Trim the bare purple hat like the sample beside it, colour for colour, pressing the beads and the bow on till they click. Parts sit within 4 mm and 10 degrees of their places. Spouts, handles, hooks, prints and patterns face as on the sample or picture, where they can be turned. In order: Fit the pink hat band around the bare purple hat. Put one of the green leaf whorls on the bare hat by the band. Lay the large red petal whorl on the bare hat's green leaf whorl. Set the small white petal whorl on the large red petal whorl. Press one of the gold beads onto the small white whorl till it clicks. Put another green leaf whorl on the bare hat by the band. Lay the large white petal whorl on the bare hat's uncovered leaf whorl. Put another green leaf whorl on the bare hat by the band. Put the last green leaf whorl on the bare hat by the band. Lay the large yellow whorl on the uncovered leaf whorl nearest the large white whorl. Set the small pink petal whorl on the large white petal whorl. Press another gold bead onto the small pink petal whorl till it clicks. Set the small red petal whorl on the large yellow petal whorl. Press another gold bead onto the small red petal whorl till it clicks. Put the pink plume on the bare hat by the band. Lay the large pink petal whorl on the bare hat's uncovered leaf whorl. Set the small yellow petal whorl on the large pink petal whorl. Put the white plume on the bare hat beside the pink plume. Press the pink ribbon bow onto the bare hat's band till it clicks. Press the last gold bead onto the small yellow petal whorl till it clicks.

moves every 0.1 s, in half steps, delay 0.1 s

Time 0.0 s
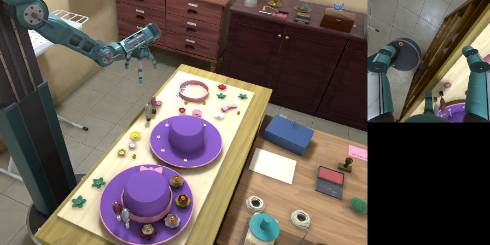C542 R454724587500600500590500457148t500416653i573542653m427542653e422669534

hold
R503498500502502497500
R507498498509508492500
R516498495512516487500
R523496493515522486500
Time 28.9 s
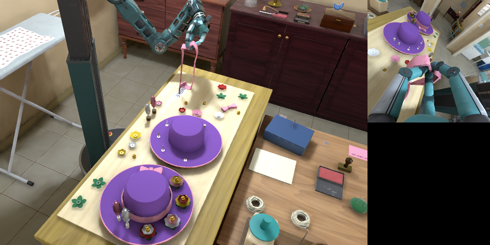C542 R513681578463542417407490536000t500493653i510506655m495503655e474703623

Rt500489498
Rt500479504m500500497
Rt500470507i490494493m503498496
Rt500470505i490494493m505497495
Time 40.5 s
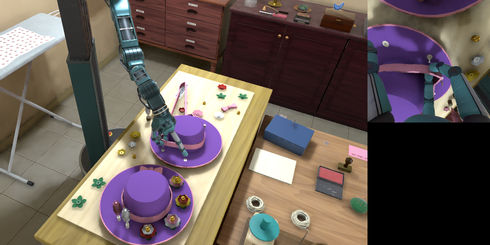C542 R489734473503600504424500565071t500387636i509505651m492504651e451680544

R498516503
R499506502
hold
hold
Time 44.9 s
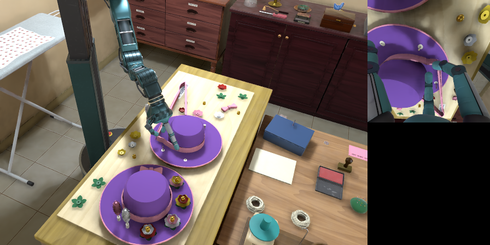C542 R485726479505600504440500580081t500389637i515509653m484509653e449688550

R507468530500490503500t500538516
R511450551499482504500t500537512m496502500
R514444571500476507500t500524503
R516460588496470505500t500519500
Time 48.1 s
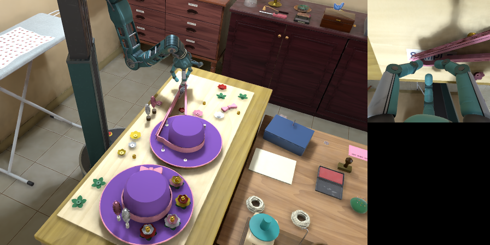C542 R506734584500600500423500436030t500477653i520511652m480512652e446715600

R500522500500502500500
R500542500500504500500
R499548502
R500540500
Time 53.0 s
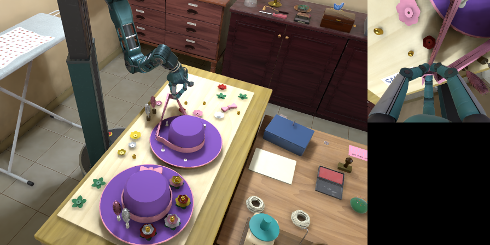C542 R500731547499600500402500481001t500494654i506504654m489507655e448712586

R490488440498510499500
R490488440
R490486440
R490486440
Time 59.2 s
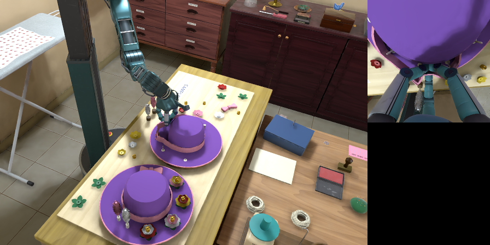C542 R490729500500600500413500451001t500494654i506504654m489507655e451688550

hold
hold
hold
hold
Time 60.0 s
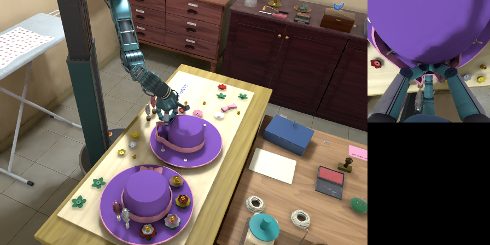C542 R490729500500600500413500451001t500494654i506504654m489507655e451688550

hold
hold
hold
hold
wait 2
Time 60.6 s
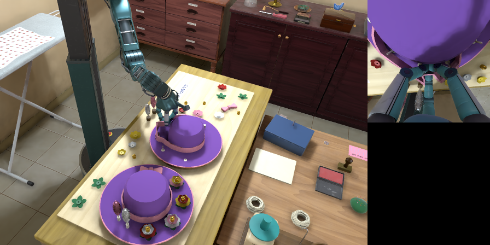C542 R490729500500600500413500451001t500494654i506504654m489507655e451688550

R502514501
R502528501
R499534502
R500530500497500498500
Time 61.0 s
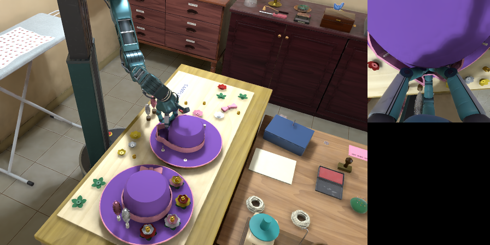C542 R490733500500600500413500451001t500494654i506504654m489507655e451688551

R500520500495502494500
R502508501493502490500
R503500502494502488500
R503500502494502488500
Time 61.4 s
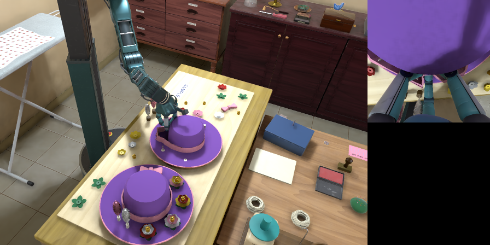C542 R491737500505600497413503452001t500494654i506504654m489507655e449692553

R503500500493504490500
R502502501492504487500
R504500501492502487500
R503500502493502490500
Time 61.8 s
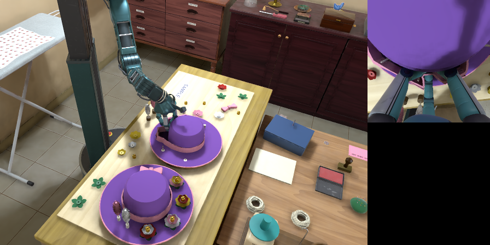C542 R492737500514599491412509454001t500494654i506504654m489507655e446696557

R502500501493502490500
R502500501494502491500
R502500501498502493500
hold
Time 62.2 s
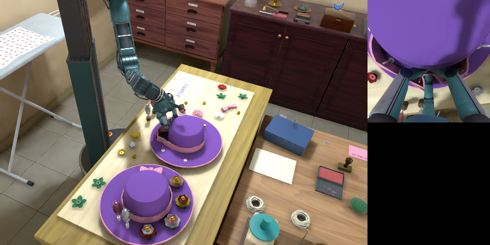C542 R492736500521597486412513454001t500494654i506504654m489507655e444699560

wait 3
Rm499501500
hold
hold
Rm499501500
hold
Rm499501500
hold
hold
Rm499501500
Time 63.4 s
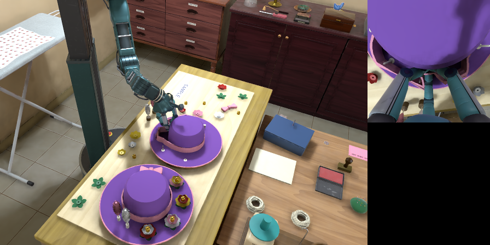C542 R493736500522597486412513455003t500494654i507504654m487508654e444699560

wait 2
R500484500
R500468500m499501500
R501460498
R500466500m499501500
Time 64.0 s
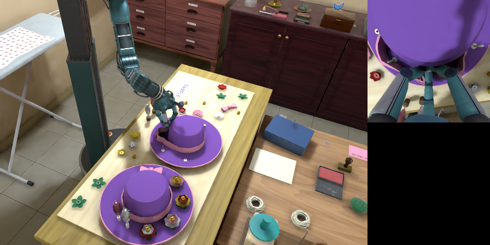C542 R493732500522597486412513455004t500494654i507504654m486508654e444699560

R500480500
Rm499501500
Rm499501500
hold
Rm499501500
hold
Rm499501500
hold
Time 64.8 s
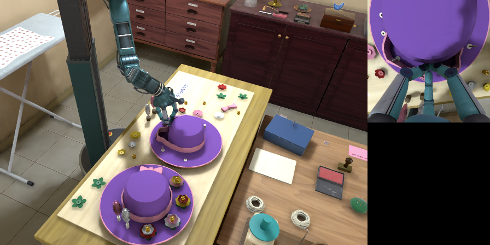C542 R493729500522597486412513455005t500494654i507504654m483510654e445698558

R500498503
R500494510504506501500
R500490520512512501500
R498486529519518502500
R497484533520520503500
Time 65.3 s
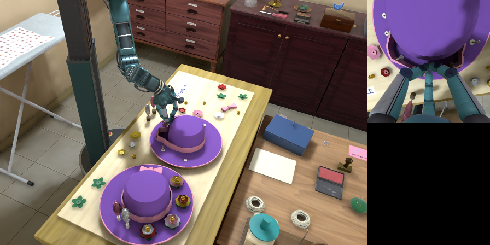C542 R493727503520597491409515461006t500494654i507504654m483510654e445698559

R498488529516516502500
R500492520512512501500
R500494510
R500498503503502500500
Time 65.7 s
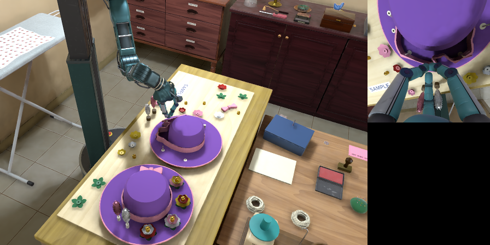C542 R492725508519598499405518473006t500494654i507504654m483510654e445699560

hold
hold
Rt500506497i493496496
Rt500494502i503502501m492505502
Rt500470506i523513506m474515504
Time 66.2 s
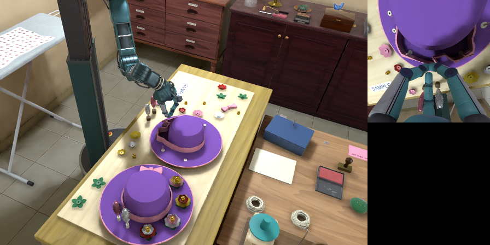C542 R492725508519598500405518473006t500494654i507504654m483510654e445699560

Rt500443506i548528505m460523502
Rt500437499i560535498m455526497
Rt500451494m465520494
Rt500475494i527516492
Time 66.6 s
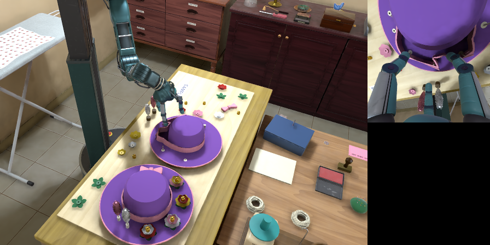C542 R492725508519598500405518473114t500435659i555532659m441534657e445699560

Rt500487496
Rt500493497
hold
R500500503
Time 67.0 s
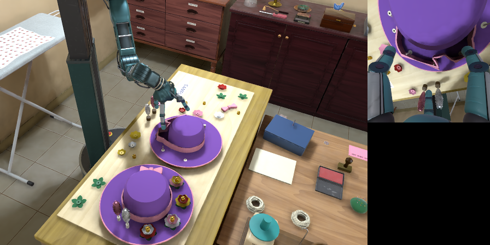C542 R492725508519598500405518473148t500416653i572542653m428542653e445699560

R507500518507508500500t500500499
R513500535514514501500t500501501
R518498549519520502500t500501501
R520502553520522503500
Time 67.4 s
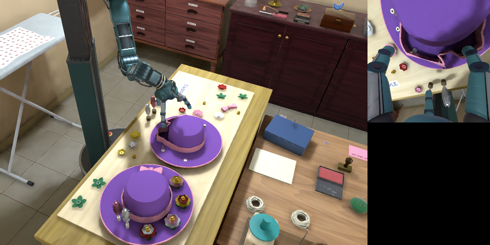C542 R495725515518598506403519484148t500415653i573542653m428542653e445701563

R514518541516516502500t500501500
R507534523510508500500
R501540508
R502538501
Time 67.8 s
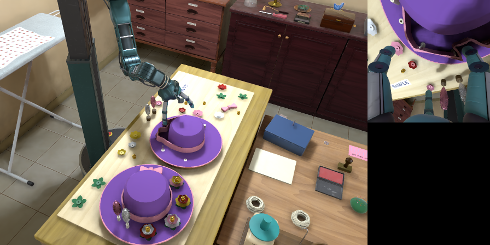C542 R497729521518597513402519493148t500416653i573542653m428542653e445704567

R507524498
R514512498
R520502497
R522500497
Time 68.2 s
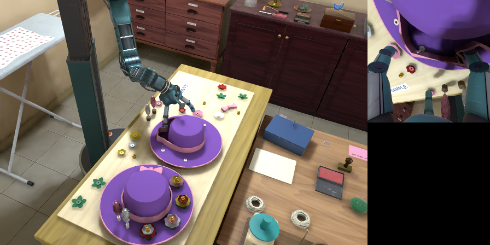C542 R499734521519597513402520493148t500416653i573542653m428542653e445705568

R524500495
R519500495
R512500497
R507500498
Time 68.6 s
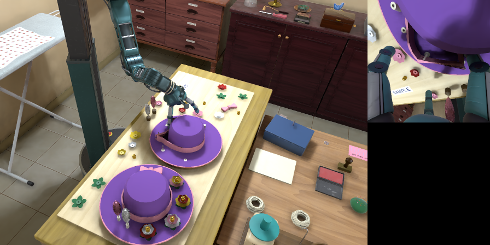C542 R503734520518597513402519493148t500416653i573542653m428542653e448703567

R496500495
R484500491500500500500
R481500485
R483498480
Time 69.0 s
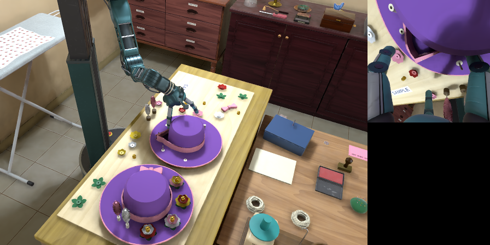C542 R502734518518597513402519493148t500416653i573542653m428542653e448703566

R485498476
R490500477
R494500478
R499500479
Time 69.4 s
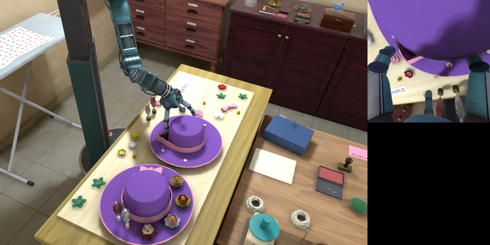C542 R499734513518597513402519493148t500416653i573542653m428542653e447701563

R502500481
R502500484
R502500491
hold
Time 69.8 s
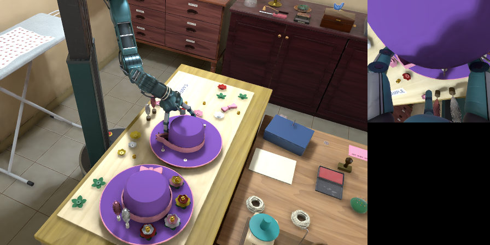C542 R499734510518597513402519493148t500416653i573542653m428542653e447698560

hold
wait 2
R500500510
R500500520
R506500532
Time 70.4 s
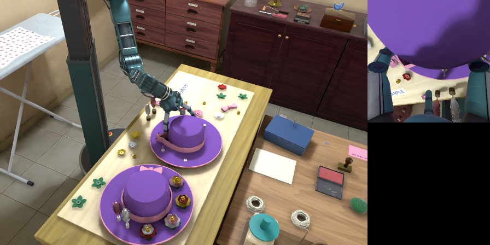C542 R499734510519597513402520493148t500416653i573542653m428542653e447699560

R513498540
R520500543
R525500539
R527500533
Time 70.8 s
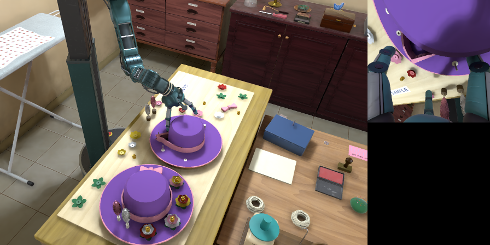C542 R502734518519597513402520493148t500416653i573542653m428542653e448702566

R529500527
R527500521
R522500514
R520500507
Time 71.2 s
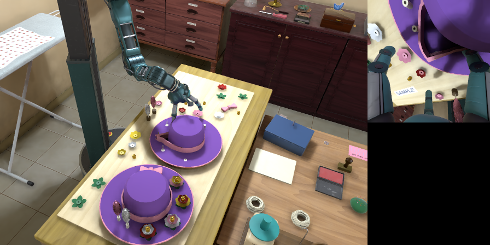C542 R508734524518597513402519493148t500416653i573542653m428542653e450704570

R516500502
R509498502
R505496504
R501490508
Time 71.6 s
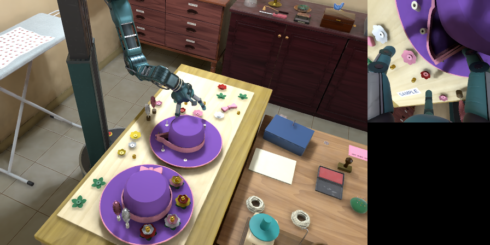C542 R511734525518597513402519493148t500416653i573542653m428542653e451703570

R499480514
R508466519
R528458519
R558470516
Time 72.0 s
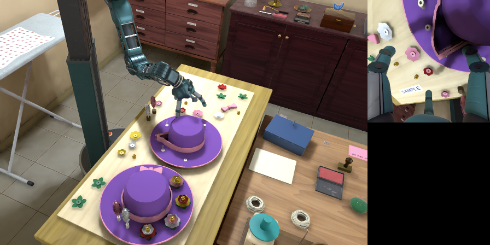C542 R512729528519597513402520493148t500416653i573542653m428542653e452703570

R586488510
R594498491
R593500470
R580500448
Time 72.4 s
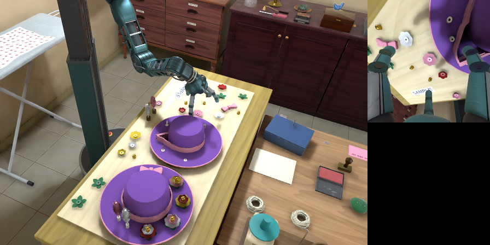C542 R528725529518597513402519493148t500416653i573542653m428542653e462697568

R564498436
R545498441
R528500453
R512500474
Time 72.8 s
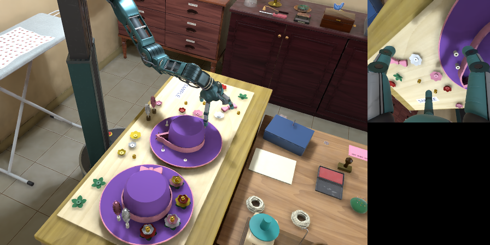C542 R543725516518597514402519493148t500416653i573542653m428542653e473679556

hold
R498500499
hold
hold
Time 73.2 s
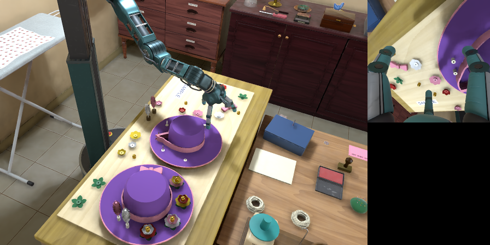C542 R544725514518597513402519493148t500416653i573542653m427542653e473678556

hold
R502520501
R499538502
R490540507
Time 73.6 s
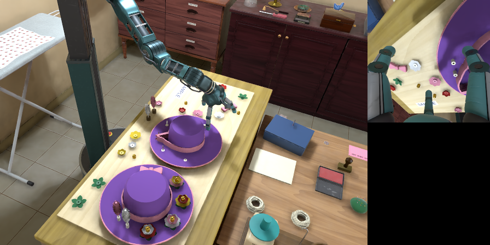C542 R544728514518597513402519493148t500416653i573542653m428542653e473678556

R480528513
R472516524
R466506535
R463500539
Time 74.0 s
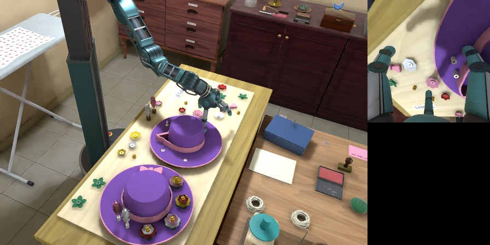C542 R539734518519597513402520493148t500416653i573542653m427542653e470685559

R461498538
R456500532
R453500525
R451500518
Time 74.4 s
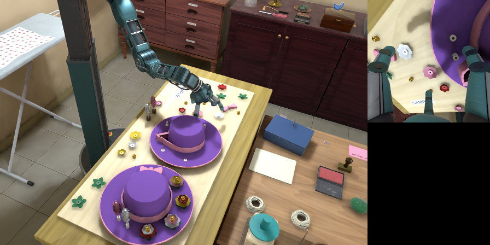C542 R530733525519597513402520493148t500416653i573542653m427542653e463696566

R449500514
R448502506
R448500499
R450498493
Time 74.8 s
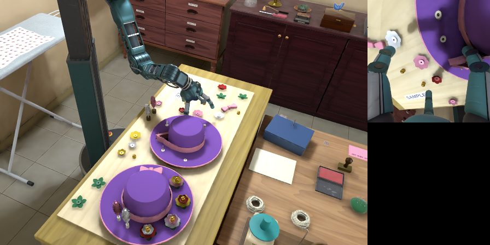C542 R519733528519597513402520493148t500416653i573542653m427542653e456702570

R454494491
R469476494
R483458502
R478450506497504500500
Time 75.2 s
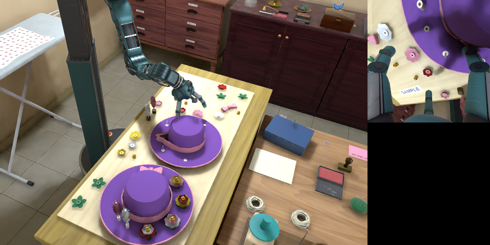C542 R511730526519597513402520493148t500416653i573542653m427542653e452704570

R461450505494510501500
R438444506492514501500
R422436504489514502500
R418434503488514503500
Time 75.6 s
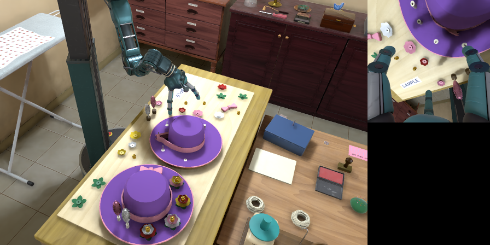C542 R501718527519598506402519500148t500416653i573542653m427542653e449705570

R417440497489516504500
R423454472490514507500
R431470445490512510500
R438486423490510513500
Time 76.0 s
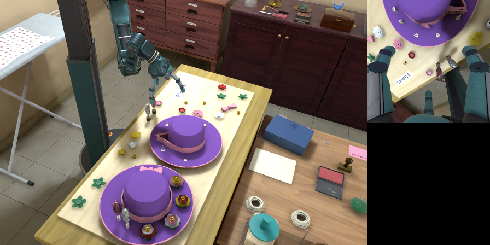C542 R484707524516599495402516509148t500416653i573542653m427542653e443705568

R444496412490510513500
R446500409492508514500
R450502410494506515500
R463510409495504516500
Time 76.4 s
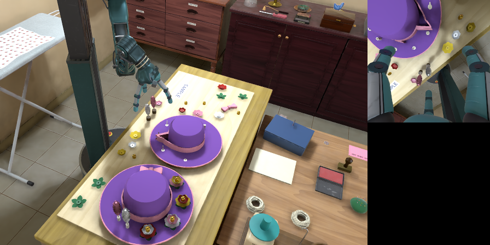C542 R471706505506599489401508514148t500416653i573542653m427542653e440699559

R480524410498502519500
R508542413500500520500
R532556421500500520500
R543562427501498518500
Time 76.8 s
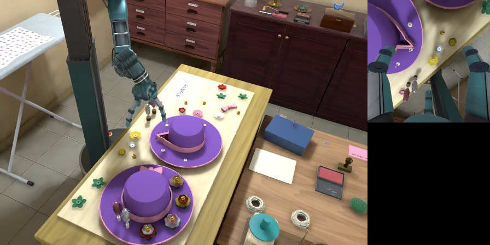C542 R468712486492599489401494516148t500416653i573542653m427542653e441691550

R542560431502498517500
R535550444502498514500
R526536459500498510500
R514520478499498504500
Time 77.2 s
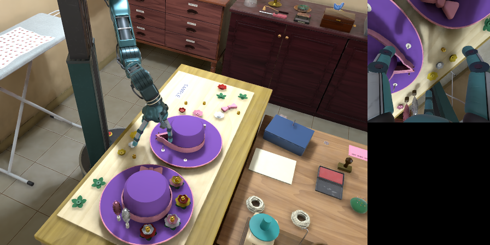C542 R475724473480598493403481514148t500416653i573542653m427542653e448678542

R508506493
hold
hold
hold
